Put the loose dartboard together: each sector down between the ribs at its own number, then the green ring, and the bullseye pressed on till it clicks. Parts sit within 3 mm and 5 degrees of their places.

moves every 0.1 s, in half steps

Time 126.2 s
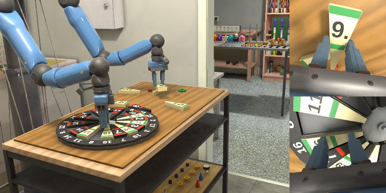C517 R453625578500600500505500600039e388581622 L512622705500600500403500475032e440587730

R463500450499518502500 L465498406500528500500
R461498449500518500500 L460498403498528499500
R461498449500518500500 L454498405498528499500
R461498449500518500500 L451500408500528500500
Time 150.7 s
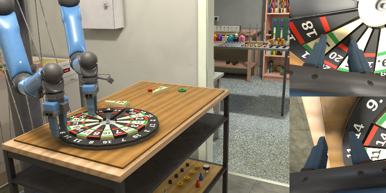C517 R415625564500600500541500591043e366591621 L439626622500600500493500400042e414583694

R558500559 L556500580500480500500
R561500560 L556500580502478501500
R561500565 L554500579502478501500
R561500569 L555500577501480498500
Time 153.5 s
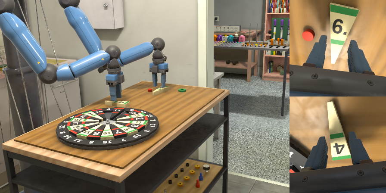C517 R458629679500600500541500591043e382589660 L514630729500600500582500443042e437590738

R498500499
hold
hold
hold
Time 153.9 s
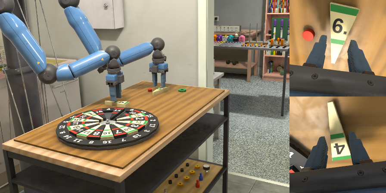C517 R458630679500600500541500591043e382589660 L514630729500600500582500443042e437590738

R500500500
hold
hold
R500512500 L500514500
R500526500 L500526500
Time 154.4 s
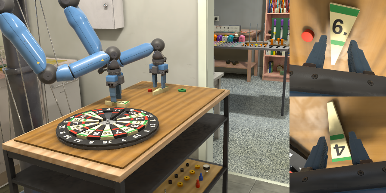C517 R458632679500600500541500591043e382589660 L514632729500600500582500443042e437590738

R500524500500502500500 L500524500
R500514500 L500514500
R498506499 L498506499
R498502499
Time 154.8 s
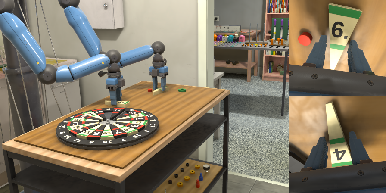C517 R458635679500600500541500591043e381589660 L514635729500600500582500443042e436590738

hold
R500500500500500500485 L500500500500500500485
hold
hold
hold
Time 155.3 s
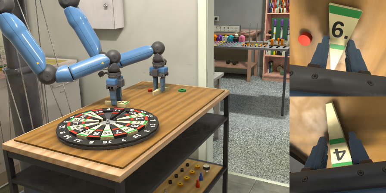C517 R458635679500600500541500591036e381589660 L514635729500600500582500443033e436590738

hold
hold
R500494500 L500494500500500500493
R500470500500500500492 L500470500500500500504
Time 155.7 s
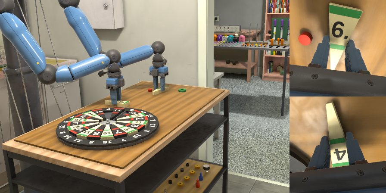C517 R458634679500600500541500591033e381589660 L514634729500600500582500443032e436590738

R499446497500498500500 L499446497
R502442483500486500500 L501442480
R507452465501474498500 L501452458499500497500
R510472445501468498500 L500474433500500500500
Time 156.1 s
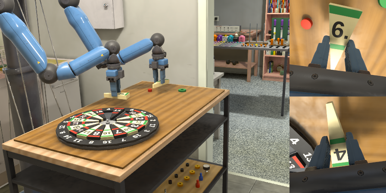C517 R459622674501600501529499596033e384588659 L514622723501600500582499443032e438589736

R510492427498466499500 L496492415501498503500
R510500415498464499500 L487498406
R506500409498464499500 L476500402
R501498406498464499500 L467500402
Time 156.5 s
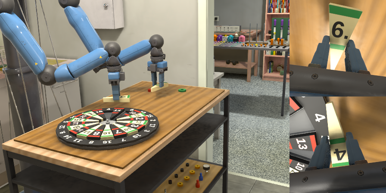C517 R461622654501600500501500600033e384588652 L511622702500600501583500444032e439588729

R496498406498464499500 L461498404500498500500
R493498404498464499500 L455498408
R490500401498464499500 L452498408
R484500400498464499500 L449500411497498501500
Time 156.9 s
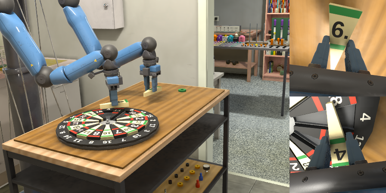C517 R459622633502600500474500597033e383589645 L501622681500600501583500445032e436587721

R479498400496464498500 L446500416
R474498401496464498500 L442500421
R469498403497464501500 L440498424500498500500
R465500406497464501500 L441498427
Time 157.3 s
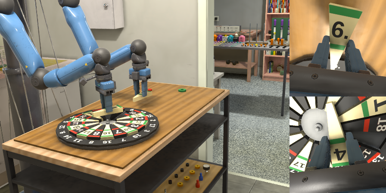C517 R453622611503600500448502586033e380589637 L488622663500600500584500446032e431588715

R461500408497464501500 L443500426
R457498413496464500500 L450500421
R453498416496464500500 L458498416499498502500
R451498419497464501500 L461498413
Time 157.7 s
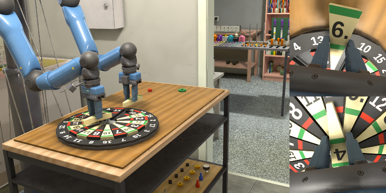C517 R443622591503600499427503568033e377590631 L477622645500600501585501447032e429585706

R450498423497464501500 L461498413498498499500
R451498433497464501500 L465498419
R456498446497466501500 L469500428
R466498460497468501500 L476508445
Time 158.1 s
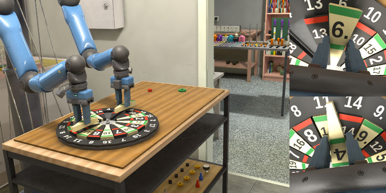C517 R433622577503600498411504546033e373590626 L470623628500600500585500447032e428580696

R477500475497474501500 L482516464500498500500
R488500487498486499500 L492512485
R496498498500494500500
R501498503 L500498500
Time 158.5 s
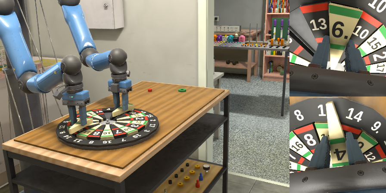C517 R430622575503600498407504537033e371590625 L468625625500600500586500448032e428578693

hold
R500500500 L500500500
L500510500
L500520500
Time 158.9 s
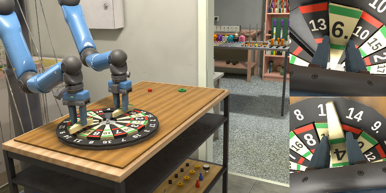C517 R430622575503600498407504537033e372590625 L468626624500600500586500448032e428578693

L500520500
L500512500
L500508500
L500504500500500500510
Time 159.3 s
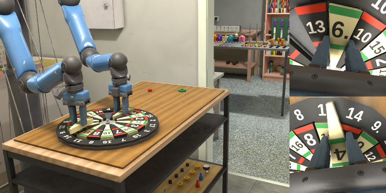C517 R430622575503600498407504537033e372590625 L468629624500600500586500448032e428578693

L499502502500500500507
hold
hold
R501500503 L500496500
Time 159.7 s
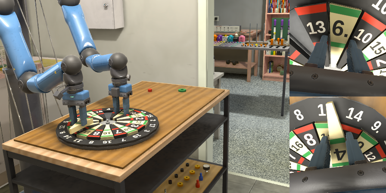C517 R430622575503600498407504537033e372590625 L468629624500600500586500448039e428578693

R506500510500496500500 L500484500
R513498518498492499500 L501474503500500500514
R520498531498490499500 L513482518
R527498540500488500500 L527494536
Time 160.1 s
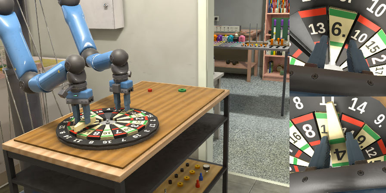C517 R434622580504600497405504531033e372590627 L470626627500600500586500448039e428578694

R531498549500488500500 L541500557
R532498552500488500500 L550500573
R531500554500488500500 L556500580500498500500
R530500556500488500500 L558500581
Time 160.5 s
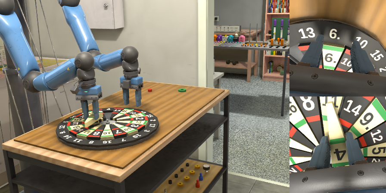C517 R441622591503600497403504522033e374591631 L482626643500600500586500449053e431582702

R527500557501488498500 L559500582500500500500
R525500557501488498500 L561498583
R524500559501488498500 L558500584
R521498560501488498500 L558500584
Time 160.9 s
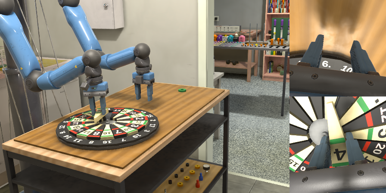C517 R447622604505600498401505513033e375591635 L495626661500600500586500449053e435585711

R521498560500486500500 L561500583
R519500559500486500500 L559500582500498500500
R517500560501488498500 L559500582
R514500561501488498500 L558498584
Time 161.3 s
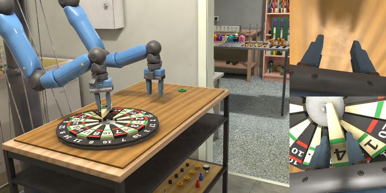C517 R451622618506600498400506503033e376591640 L509626680499600499586500449053e440584718

R510500555500488500500 L558498584
R507502548502488501500 L559498582
R506510537503490504500 L559500582
R505520525503490508500 L559500582
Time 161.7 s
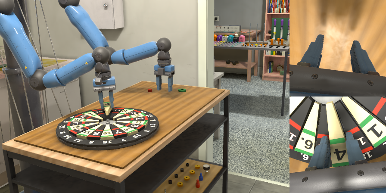C517 R453624627503600499400503494033e376592643 L522626698499600499586500449053e447582724

R503514513 L561498583501498498500
R500504504 L559500582
L559498582
L558498581
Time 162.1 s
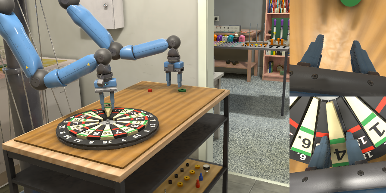C517 R453625629502600500400502493033e377591643 L536626717500600500587500450053e456577731

L553504576
L547512567
L537516550
L525518535
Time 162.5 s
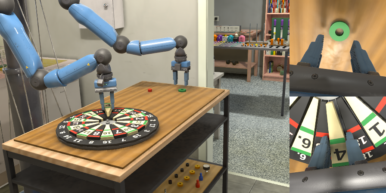C517 R453625629502600500400502493033e377591643 L545629730500600500587500450053e465570736

L512512517
L504504505
hold
L498498499
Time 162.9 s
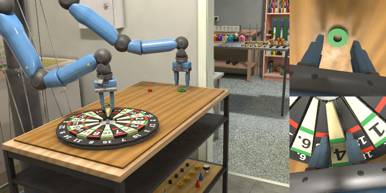C517 R453625629502600500400502493033e377591643 L546630732500600500587500450053e466568737

hold
R500500500
R498510499501500503500 L500504500
R497520501500500504500 L500510500
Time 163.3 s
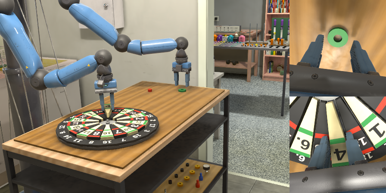C517 R453627628500600500400500493033e377591643 L546631732500600500587500450053e466568737

R497518501 L500524500
R498512499 L500536500
R500508500 L500530500
R500504500 L500516500
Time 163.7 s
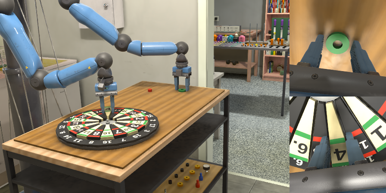C517 R453629629500600500400500493033e377591643 L546637732500600500587500450053e467567737

L500506500
hold
hold
R499500502500500500510 L497500501500500500485
R499500502500500500507 L497500501
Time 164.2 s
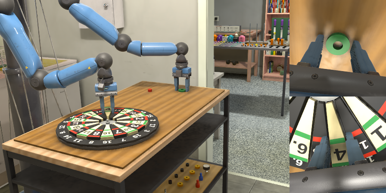C517 R452629629500600500400500493033e377591643 L546638732500600500587500450053e467567737

hold
hold
hold
hold
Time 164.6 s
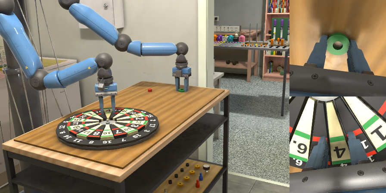C517 R452629629500600500400500493040e377591643 L546638732500600500587500450040e467567737

R500496500 L500494500
R500486500 L500470500
R499474497 L497446496
R497480487 L487442482500506500500
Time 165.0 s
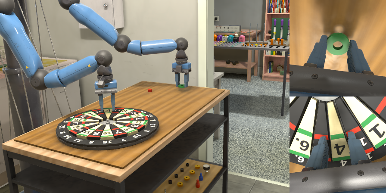C517 R452626628500600500400500493040e377591643 L546630731500600500586500450040e466568737

R494492477 L472454463500512500500
R490498463 L457474442500516500500
R488500453 L448492426500518500500
R484500447 L443500417502518501500
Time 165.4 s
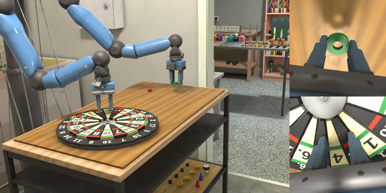C517 R450626619500600500400500493040e377591641 L536625717501600500579499439040e458575732

R483500444 L442500416501518503500
R482500444 L440500415499518502500
R479498444 L440500415500518500500
R476498445 L440500415500516500500
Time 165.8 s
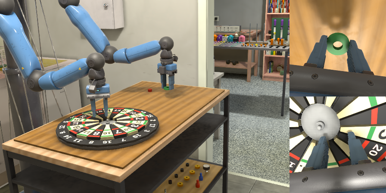C517 R446626607500600500400500493040e376591637 L522625698500600501570500429040e449581725

R474498444 L438500415499516502500
R473498443 L438500415499518502500
R470498444 L440500415500518500500
R467500445 L440500415500518500500
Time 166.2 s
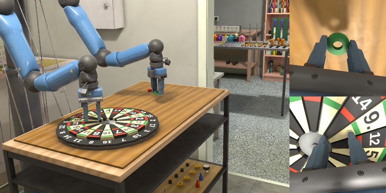C517 R440625594500600500400500493040e374591633 L509625679500600501560500420040e442584719

R466500447 L440500415499518502500
R466498447498500499500 L440498415497518501500
R465498449 L442498416497516501500
R462500451 L441500414500516500500
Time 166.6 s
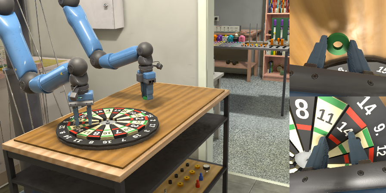C517 R432625583501600500400501493040e371591629 L495625660500600500549500413040e436584712

R460500451 L441500414500518500500
R459500452 L440500415500518500500
R458500454 L440500415499518502500
R457498456 L440498415499518502500
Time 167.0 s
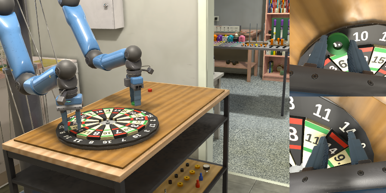C517 R423625572501600500400501493040e368591626 L482625641500600501536501407040e433582703

R458498459 L440498415498518499500
R457498460 L440498415498518499500
R456500462 L440500415499518502500
R458500467 L440498415499516502500
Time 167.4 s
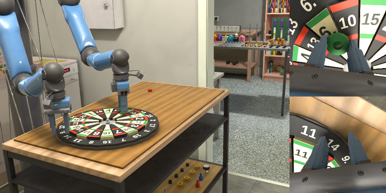C517 R413625563501600500400501493040e365591623 L469625622500600500523500403040e429577692

R464500473 L442498416498516499500
R472498479 L445498423498518499500
R482498486 L451498433500518500500
R491498495 L464500448500516500500
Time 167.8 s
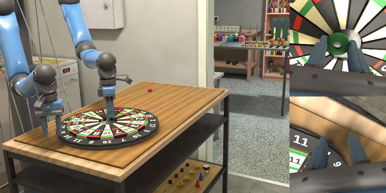C517 R408625559501600500400501493040e363591622 L457625606500600501510501400040e426568680

L475500465499512502500
R499500502 L488500483497508501500
L496498495498502499500
L499500502
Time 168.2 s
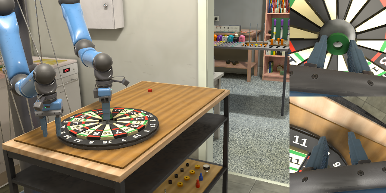C517 R408625559500600499400500493040e363591622 L454625602500600500505500400040e425564676

hold
L500502500
L500512500
L502522501
